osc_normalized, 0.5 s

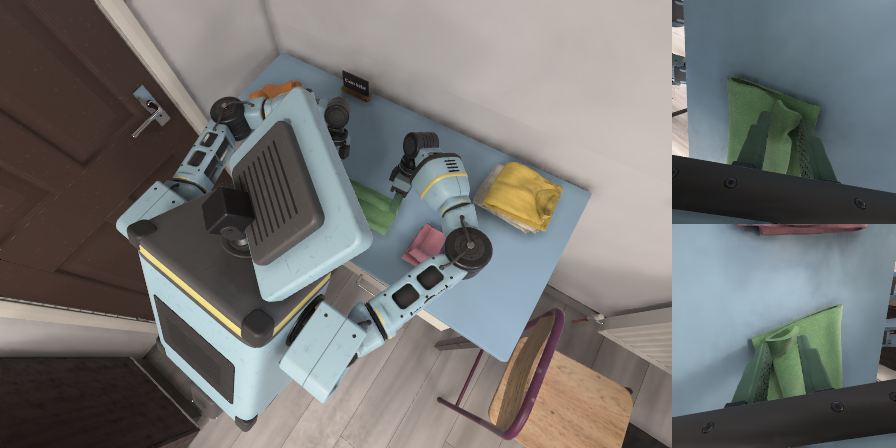R 504 -148 854, -46 1 -89, -88 -9 46, 28. L 485 81 856, -45 -9 -89, 89 5 -45, 28. Base. Camera 99 -324 1746, 26 30 -92, 58 -81 -10

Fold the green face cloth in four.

[0.049, 0.001, 0.135, 0.028, -0.237, -0.013, 0.41, 0.045, 0.001, 0.138, 0.019, -0.244, 0.007, 0.42, 0.000, 0.000, 0.000]
